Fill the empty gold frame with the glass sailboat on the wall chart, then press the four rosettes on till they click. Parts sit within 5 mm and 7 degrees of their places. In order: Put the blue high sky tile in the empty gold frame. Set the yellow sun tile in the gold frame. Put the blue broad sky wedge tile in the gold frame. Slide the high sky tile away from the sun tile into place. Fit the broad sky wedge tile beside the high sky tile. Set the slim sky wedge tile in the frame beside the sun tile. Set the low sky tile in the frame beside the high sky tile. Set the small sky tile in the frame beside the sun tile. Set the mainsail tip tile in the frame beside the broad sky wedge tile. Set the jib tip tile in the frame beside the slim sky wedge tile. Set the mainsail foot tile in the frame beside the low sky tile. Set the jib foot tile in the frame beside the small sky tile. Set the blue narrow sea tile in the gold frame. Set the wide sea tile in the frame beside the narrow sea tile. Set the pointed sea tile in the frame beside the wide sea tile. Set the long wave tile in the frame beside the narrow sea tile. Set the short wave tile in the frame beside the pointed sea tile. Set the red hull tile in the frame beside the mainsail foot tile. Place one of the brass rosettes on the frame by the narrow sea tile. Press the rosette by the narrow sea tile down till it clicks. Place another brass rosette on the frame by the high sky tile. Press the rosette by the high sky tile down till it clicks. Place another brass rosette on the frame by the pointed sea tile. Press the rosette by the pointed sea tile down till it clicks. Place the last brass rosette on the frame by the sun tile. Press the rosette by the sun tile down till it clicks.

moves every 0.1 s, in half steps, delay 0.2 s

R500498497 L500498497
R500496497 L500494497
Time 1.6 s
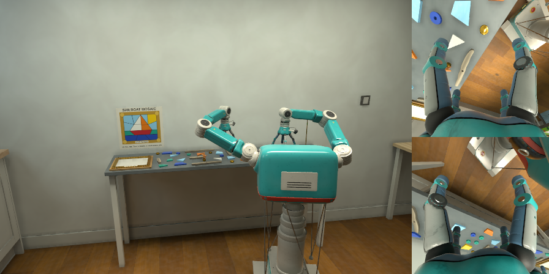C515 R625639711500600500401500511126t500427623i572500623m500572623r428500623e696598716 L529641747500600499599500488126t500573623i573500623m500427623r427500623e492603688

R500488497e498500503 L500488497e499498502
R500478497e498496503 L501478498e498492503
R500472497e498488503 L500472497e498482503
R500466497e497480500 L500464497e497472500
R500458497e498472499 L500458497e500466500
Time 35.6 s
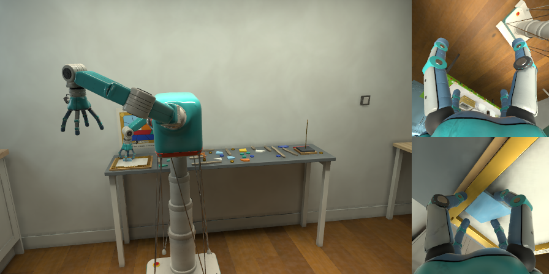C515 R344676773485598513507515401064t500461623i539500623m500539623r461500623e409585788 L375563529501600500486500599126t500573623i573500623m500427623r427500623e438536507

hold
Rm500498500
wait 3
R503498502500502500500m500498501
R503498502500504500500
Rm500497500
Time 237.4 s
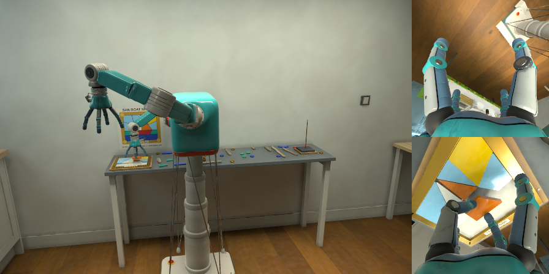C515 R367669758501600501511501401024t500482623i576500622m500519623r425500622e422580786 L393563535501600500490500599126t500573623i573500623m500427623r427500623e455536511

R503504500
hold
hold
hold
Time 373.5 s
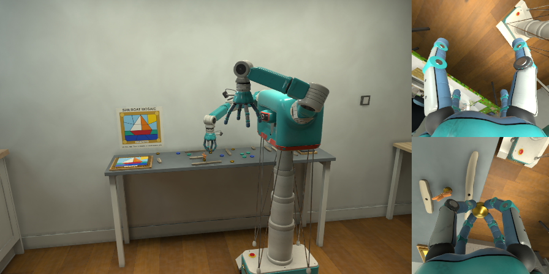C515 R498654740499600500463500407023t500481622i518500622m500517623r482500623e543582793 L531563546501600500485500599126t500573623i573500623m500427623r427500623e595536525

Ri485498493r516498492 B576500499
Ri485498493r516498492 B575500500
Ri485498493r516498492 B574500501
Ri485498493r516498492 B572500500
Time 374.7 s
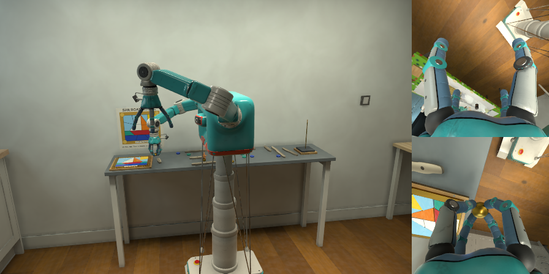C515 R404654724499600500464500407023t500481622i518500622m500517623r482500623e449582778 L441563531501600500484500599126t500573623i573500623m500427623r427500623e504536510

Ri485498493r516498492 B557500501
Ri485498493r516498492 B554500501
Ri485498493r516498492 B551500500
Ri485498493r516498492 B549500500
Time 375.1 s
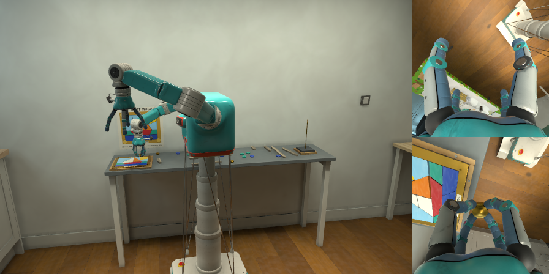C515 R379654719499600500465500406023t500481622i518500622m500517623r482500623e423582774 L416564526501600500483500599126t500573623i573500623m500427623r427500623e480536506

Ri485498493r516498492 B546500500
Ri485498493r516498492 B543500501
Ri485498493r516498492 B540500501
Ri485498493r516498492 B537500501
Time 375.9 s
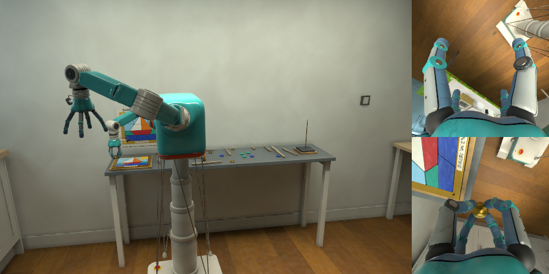C515 R340654712499600500465500406023t500481622i518500622m500517623r482500623e382582766 L378563519501600500483500599126t500573623i573500623m500427623r427500623e440536499

Ri485498493r516498492 B521500501
Ri485498493r516498492 B518500501
Ri485498493r516498492 B514500501
Ri485498493r516498492 B511500501
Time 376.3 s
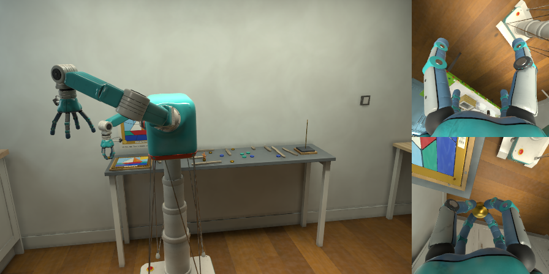C515 R330654710499600501465500406023t500481622i518500622m500517623r482500623e373582765 L368563517501600500483500599126t500573623i573500623m500427623r427500623e431536498

Ri485498492r516498491 B507500501
Ri485498492r516498491
Ri485498493r516498492
Ri485498493r516498492
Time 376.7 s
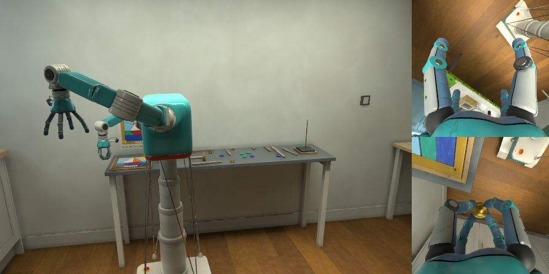C515 R326654709499600501465500406023t500481622i518500622m500517623r482500623e370582764 L364564517501600500483500599126t500573623i573500623m500427623r427500623e428536497

Ri485498493r516498492
Ri485498492r516498492
Ri485498492r516498492
Ri485498493r516498492
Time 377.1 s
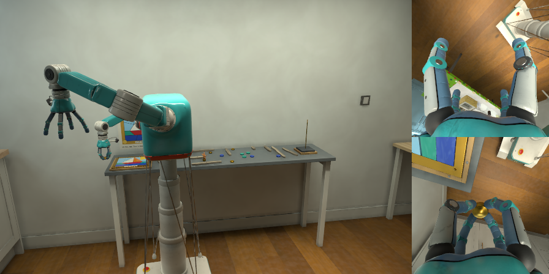C515 R326654709499600500465500406023t500481622i518500622m500517623r482500622e370582764 L364563517501600500483500599126t500573623i573500623m500427623r427500623e428536497

Ri485498493r516498492
Ri485498493r516498492
Ri485498493r516498492
Ri485498493r516498492 B500500500
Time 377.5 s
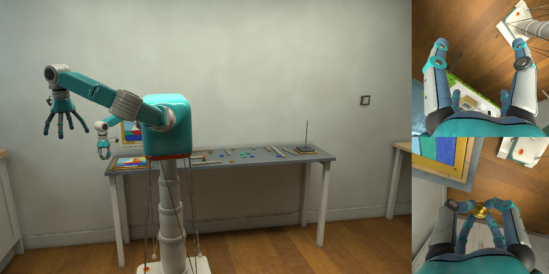C515 R326654709499600500465500406023t500481622i518500622m500517623r482500622e370582764 L365563517501600500483500599126t500573623i573500623m500427623r427500623e428536497

R505504511i485498493r516498492
R507514527500502500500i485498493r516498492
R513532554i485498493r516498492
R519548580500504500500i485498493m501486493r516498492
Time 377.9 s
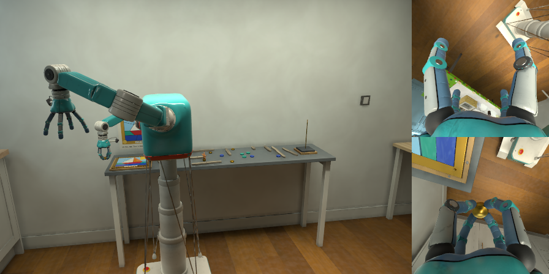C515 R326654710499600500465500406023t500481622i518500622m500517623r482500622e370582765 L364563517501600500483500599126t500573623i573500623m500427623r427500623e428536497

R519548583500504500500i485498493m501486493r516498492
R515536562500504500500t500510495i485498493m501486493r516498492
R508518533i485498493m501486493r516498492
R503506512i485498493m501486493r516498492
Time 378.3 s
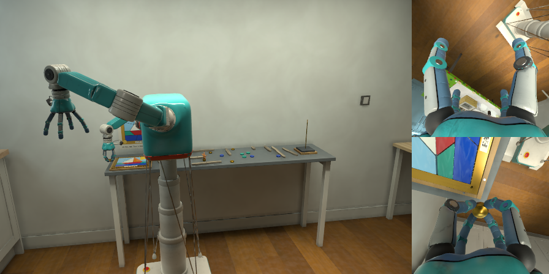C515 R329663725499600501463500407023t500481622i518500622m500517623r482500622e378582771 L365563517501600500483500599126t500573623i573500623m500427623r427500623e428536497

Ri485498493m501485493r516498492
R503498500i485498493m501485493r516498492
Ri485498493m501486493r516498492
Ri485498493m501486493r516498492
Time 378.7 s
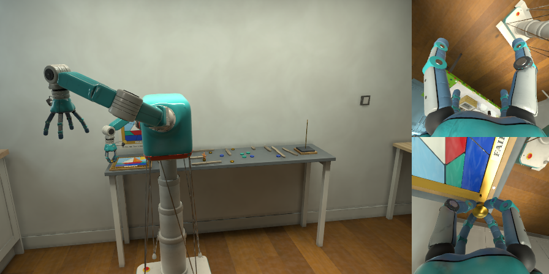C515 R330666729499600501462500408023t500481622i518500622m500517623r482500622e380582772 L364563517501600500483500599126t500573623i573500623m500427623r427500623e428536497

Ri485498493m501486493r516498492
Ri485498493m501486493r516498492
Ri485498493m501486493r516498492
R506504502i485498492m501486493r516498492
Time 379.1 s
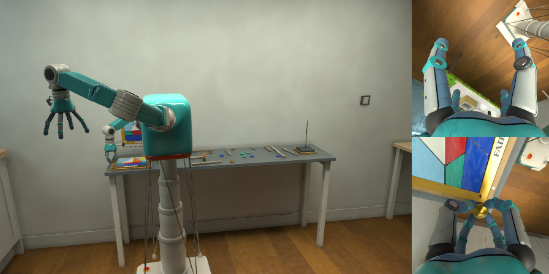C515 R330666729499600501462500408023t500481622i518500622m500517623r482500622e380582772 L365563517501600500483500599126t500573623i573500623m500427623r427500623e428536497

R514516505i485498492m501486493r516498492
R515524506i485498493m501486493r516498492
R509526504i485498493m501486493r516498492
R503518502i485498493m501486493r516498492
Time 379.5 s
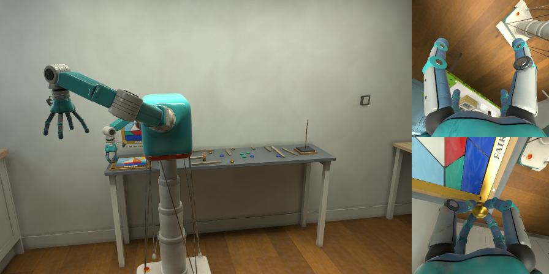C515 R331668729499600501462500408023t500481622i518500622m500517623r482500622e380582772 L364563517501600500483500599126t500573623i573500623m500427623r427500623e428536497

R502508501i485498493m501486493r516498492
Ri485498493m501486493r516498492
Ri485498493m501486493r515498492
Ri485498493m501486493r515498492
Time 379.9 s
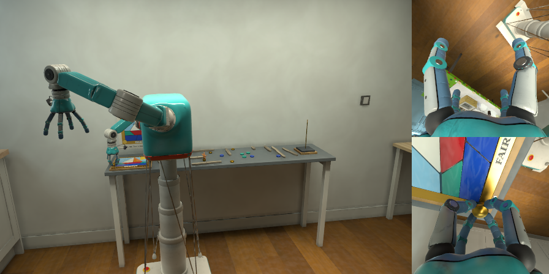C515 R332672730499600501462500408023t500481622i518500622m500517623r482500622e381585772 L364563517501600500483500599126t500573623i573500623m500427623r427500623e428536497

Ri485498493m501486493r515498492
Ri485498493m501486493r515498492
Ri485498493m501486493r515498493
Ri485498493m501486493r515498493
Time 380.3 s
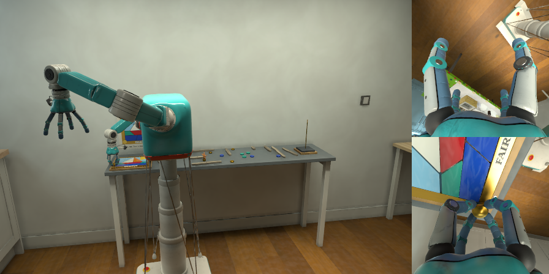C515 R332672730499600501462500408023t500481622i518500622m500517623r482500622e381585772 L365563517501600500483500599126t500573623i573500623m500427623r427500623e428536497

R501498498i485498493m501486493r515498493
Ri485498493m501486493r516498493
R501502498i485498493m501486493r516498492
R500506500i485497493m501486493r516498492
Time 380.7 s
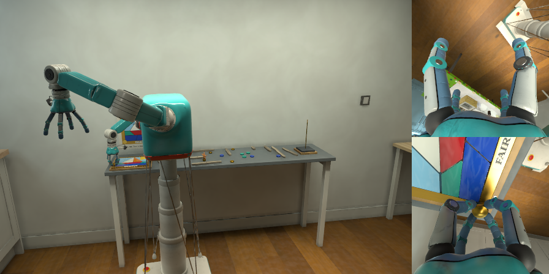C515 R332672730499600501462500408023t500481622i518500622m500517623r482500622e381585772 L365563517501600500483500599126t500573623i573500623m500427623r427500623e428536497

R502508501i485497493m501486493r516497492
R502506501i485497493m501486493r516497492
R502504501i485497493m501486493r516497492
Ri485497493m501486493r516497492
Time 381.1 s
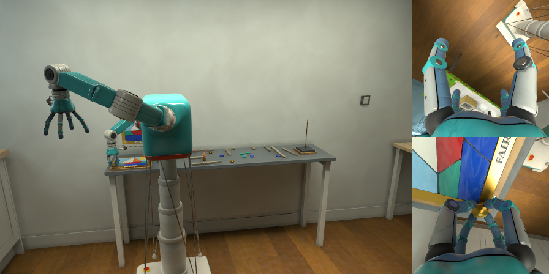C515 R332674730499600501462500408023t500481622i518500622m500517623r482500622e381586771 L365563517501600500483500599126t500573623i573500623m500427623r427500623e428536497

Ri485497493m501486493r516497492
Ri485497493m501486493r516497492
Ri485497493m501486493r516497492
Ri485497493m501486493r516497492
Ri485497493m501486493r516497492
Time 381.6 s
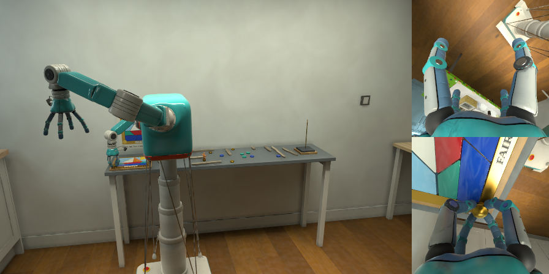C515 R332675730499600501462500408023t500481622i518500622m500517623r482500623e381586771 L364563517501600500483500599126t500573623i573500623m500427623r427500623e428536497

Ri485497493m501486493r516497492
Ri485498494m501486494r515498493
Rt500505498i493499497m501493497r507499497
R501500498t500499500i500500499m500501500r500500501
Rt500498500i502500500m500501500r498500500
Rt500497500i503500500m500503500r498500500
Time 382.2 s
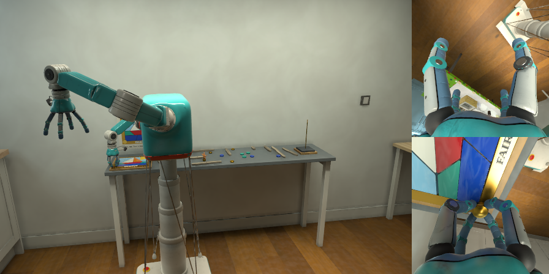C515 R332675730499600501462500408025t500480622i519500623m500518623r481500623e381586771 L365563517501600500483500599126t500573623i573500623m500427623r427500623e428536497

R502492501t500497500i503500500m500503500r497500499
R502484501
R500478500t500500499
R500478500t500500501i502500500m500503500r498500500
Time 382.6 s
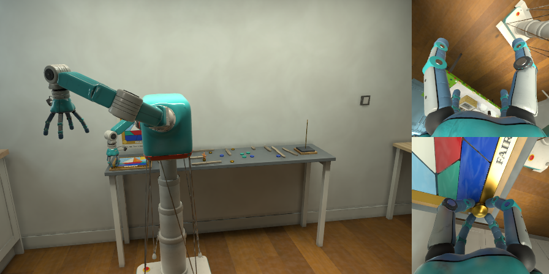C515 R333674730499600501462500408031t500477622i522500622m500521623r478500623e381586771 L365563517501600500483500599126t500573623i573500623m500427623r427500623e428536497

R500484500t500499501
R503490500r498500501
Rt500499500
R502498501t500499500i501500500m500501500r499500500
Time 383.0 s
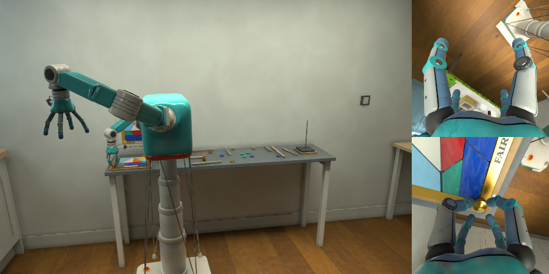C515 R332671729499600501462500408034t500476623i524500623m500524623r477500623e381584772 L365563517501600500483500599126t500573623i573500623m500427623r427500623e428536497

Rt500501500i501500501m500499500r501500500
Rt500509500i492500501m500491500r510500500
Rt500512500i489500500m500488500r512500500
Rt500511500i487500500m500488500r512500500
Rt500503499i494500498m500495498r505500498
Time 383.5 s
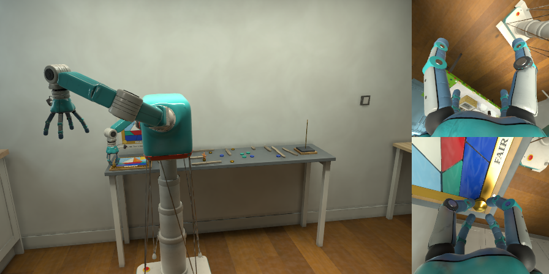C515 R332671730499600501462500408027t500480623i522500624m500521623r480500624e381584772 L365563517501600500483500599126t500573623i573500623m500427623r427500623e428536497

Rt500507497i489500495m500489495r511500495
Rt500502499i497500499m500497499r503500499
Rt500505498i493500497m500493497r507500497
Rt500507497i490500495m500490495r510500495
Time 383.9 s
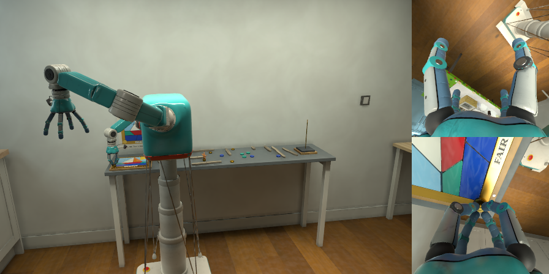C515 R333671730499600501462500408006t500490622i510500621m500509621r491500621e381584772 L365563517501600500483500599126t500573623i573500623m500427623r427500623e428536497

Rt500498502i503500502m500503502r497500502
Rt500499500i500500501m500499500r501500500
Rt500497501i504500502m500504502r496500502
R500500500t500499501i502500501m500501501r498500501
hold
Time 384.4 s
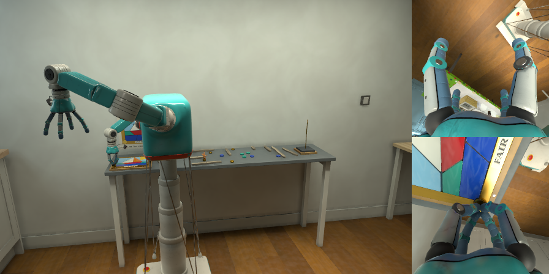C515 R333671730499600501462500408005t500490622i509500622m500509622r492500622e381584772 L365563517501600500483500599126t500573623i573500623m500427623r427500623e428536497

hold
R502500501
R503504500
R503508500
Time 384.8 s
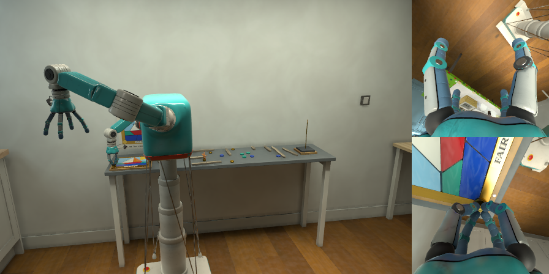C515 R332671730499600501462500408008t500489623i511500623m500510623r490500623e381584772 L365563517501600500483500599126t500573623i573500623m500427623r427500623e428536497

R500508500
R502512501
R502516501i500500501r499500501
Rm500501501
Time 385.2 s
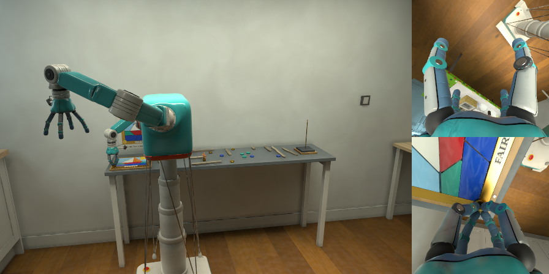C515 R332672730499600501462500408008t500489623i511500623m500510623r490500622e381585772 L365563517501600500483500599126t500573623i573500623m500427623r427500623e428536497

hold
hold
Rr499500502
hold
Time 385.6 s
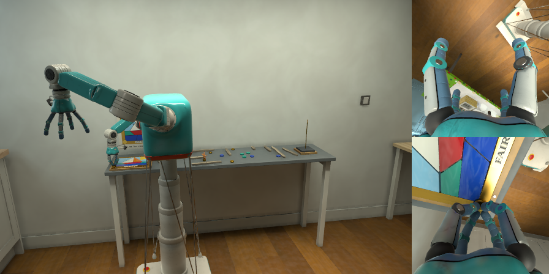C515 R332672730499600501462500408008t500489623i511500623m500510623r490500622e381585772 L365563516501600500483500599126t500573623i573500623m500427623r427500623e428536497

Rr498500502
hold
R503516500
Ri500500501m500502501r497500502
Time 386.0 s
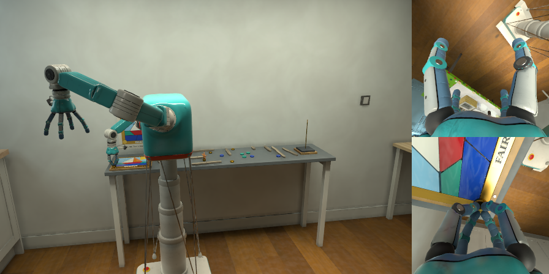C515 R332672730499600501462500408008t500489623i511500623m500510623r490500623e381585772 L365563516501600500483500599126t500573623i573500623m500427623r427500623e428536497

R504496505498504499500t500491500i510500501m500512501r487500502
R508468513498510499500t500483500i521500501m500523500r475500501
R515452538500530500500i518500500m500518500r478500500
R528458567500556500500i511500499m500510499r490500499
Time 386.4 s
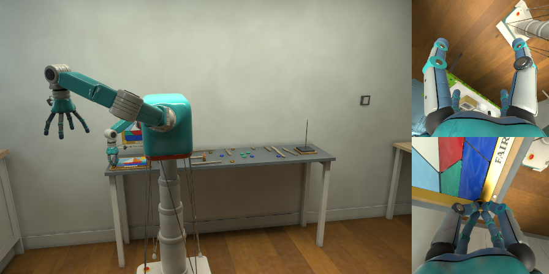C515 R333671730499600500460500408017t500485623i515500624m500515624r485500624e382583773 L364564517501600500483500599126t500573623i573500623m500427623r427500623e428536497

R538476594499578502500i503500499m500502500r499500499
R542492609499592502500
R544502617500598500500
R545502619500598500500
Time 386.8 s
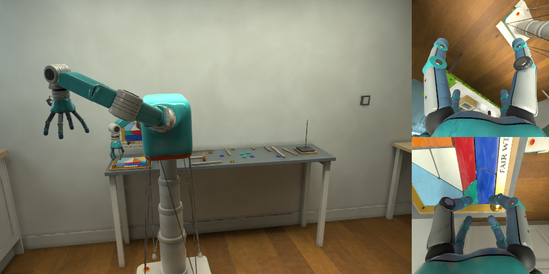C515 R339665746499600500424499435043t500472623i528500623m500529623r470500623e393571780 L365563517501600500483500599126t500573623i573500623m500427623r427500623e428536497

R546502614500596500500
R544502610500592500500
R535502592500576500500
R523500561500550500500
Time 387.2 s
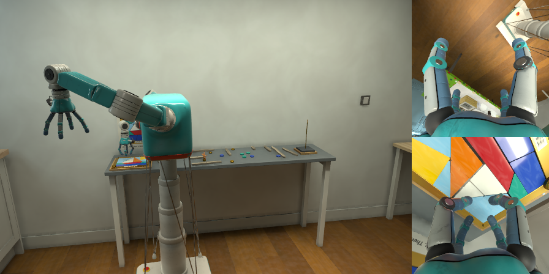C515 R349666771499600500400499503043t500472623i528500623m500528623r471500623e401562783 L365563517501600500483500599126t500573623i573500623m500427623r427500623e428536497

R514500532500528500500
hold
R502498501
hold
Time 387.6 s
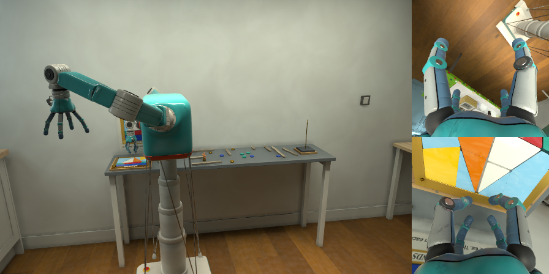C515 R353666782499600500407499536043t500472623i528500623m500528623r471500623e403560783 L365563517501600500483500599126t500573623i573500623m500427623r427500623e428536497

hold
hold
hold
hold
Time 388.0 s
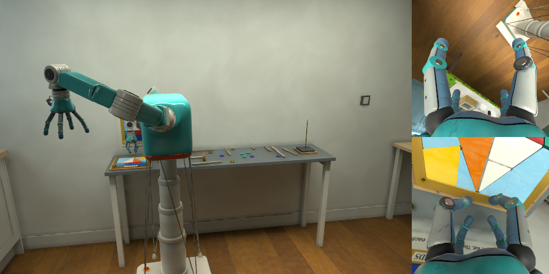C515 R353666782499600500406499535043t500472623i528500623m500528623r471500623e403560783 L365563517501600500483500599126t500573623i573500623m500427623r427500623e428536497

hold
hold
B497500500
B491500500
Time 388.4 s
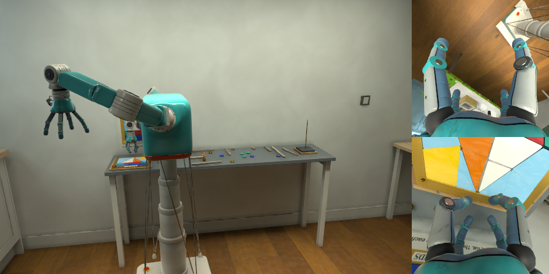C515 R353666782499600500406499535043t500472623i528500623m500528623r471500623e403560783 L365563517501600500483500599126t500573623i573500623m500427623r427500623e428536497

B485500500
B480500500
B475500500
B469500499
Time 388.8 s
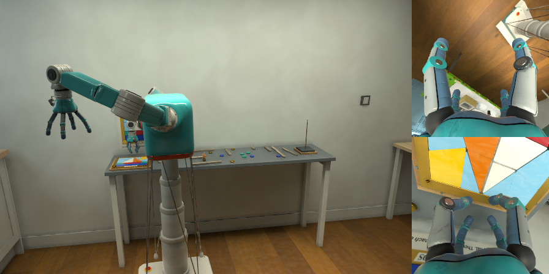C515 R357666783499600500406499535043t500472623i528500623m500528623r471500623e409560784 L369563517501600500483500599126t500573623i573500623m500427623r427500623e434536498

B463500499
B458500499
B453500499
B448500499
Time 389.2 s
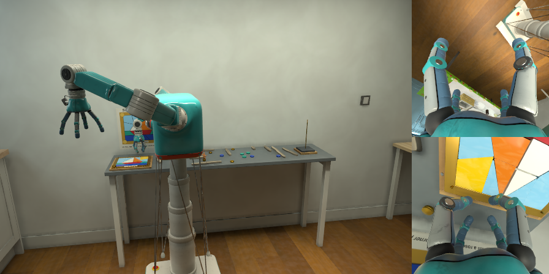C515 R371666786500600500406499535043t500472623i528500623m500528623r471500623e424560787 L383564520501600500483500599126t500573623i573500623m500427623r427500623e449536501

R500498500 B443500499
B441500499
B438500498
B434500498
